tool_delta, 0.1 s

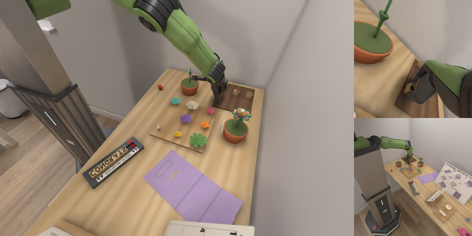R 198 532 627, 19 98 -8, 41 0 91, 11, tips 15 28 124, 15 64 126, 7 44 68, -10 40 60. Base. Camera 565, 0 74 67, 100 1 0

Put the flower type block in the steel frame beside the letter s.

R495501479500500500489t501508498i501492498m500500497r500501498 B500500500
